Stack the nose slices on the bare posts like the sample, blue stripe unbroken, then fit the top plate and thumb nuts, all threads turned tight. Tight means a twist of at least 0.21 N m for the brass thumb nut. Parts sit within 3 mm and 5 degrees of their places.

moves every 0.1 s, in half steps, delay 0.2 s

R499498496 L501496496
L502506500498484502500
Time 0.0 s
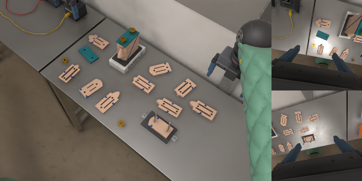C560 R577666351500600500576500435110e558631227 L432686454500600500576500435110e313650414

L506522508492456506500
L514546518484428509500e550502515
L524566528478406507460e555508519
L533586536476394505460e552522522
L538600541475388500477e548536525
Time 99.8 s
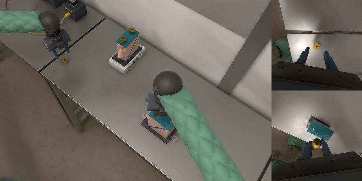C560 R533708343499600500600501504028e573664224 L416741439500600500579500562049e292674413

R528512494
R509512496
hold
hold
hold
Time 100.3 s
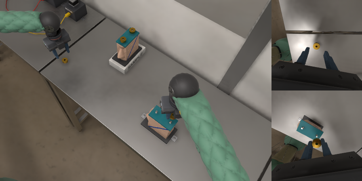C560 R540710342500600500600500507028e574667220 L416741439500600500579500562049e292674413

R501520494
R501542494
R501548494
R499536496
R498526498
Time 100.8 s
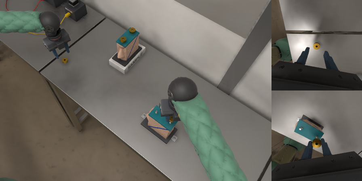C560 R541717342500600500600500507028e575670220 L416741439500600500579500562049e292674413

R498520498e501508513
R498516498e500502510
R499516496e500504510
Re502510511
R499502496
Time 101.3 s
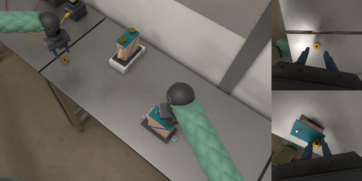C560 R540723342501600500600499507028e575672220 L416741439500600500579500562049e292674413

hold
hold
R499498496500548502500
R499498496500594502500e497490512
R498498498500618502500
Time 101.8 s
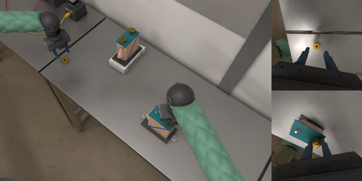C560 R540724342500600500600500496028e575672220 L416741439500600500579500562049e292674413

R498498498500620500500e495482511
R498498498500618500500
R498498498500618502500e494480509
R500498498500616502500
R501498496500620500500
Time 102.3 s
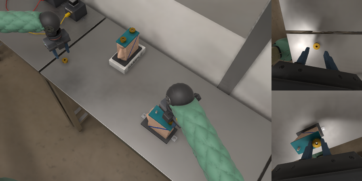C560 R540724342500600500547500412027e574667220 L416741439500600500579500562049e292674413

R501498496500620500500e496484509
R501498496500616500500
R501498496500618500500e493480511
R501498496500618500500
R501498494500620500500e491478510
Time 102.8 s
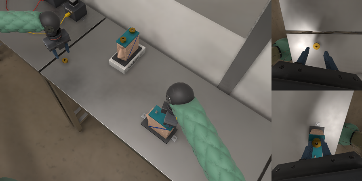C560 R540724342500600500446500416027e573662220 L416741439500600500579500562049e292674413

R501498494500618500500
R501498494500616500500e491478510
R501498494500618500500
R499498494500618500500e491476512
R499498494500618500500
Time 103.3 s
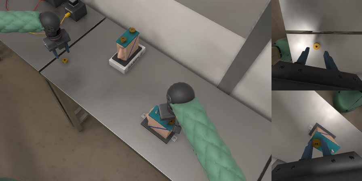C560 R540724343500600500400500506027e570656220 L416741439500600500579500562049e292674413

R499498494500620500500e489474512
R500498492500616500500
R497498493500618500500e487472513
R497498493500618500500
R497498493500616500500e486470517
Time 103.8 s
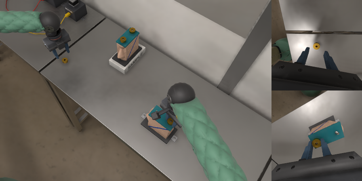C560 R541724342500600500457500590027e567649219 L416741439500600500579500562049e292674413

R497498493500618500500
R497498493500618500500e483466519
R497498493500618500500
R497500495500616502513e481466520
R497500495500584502500
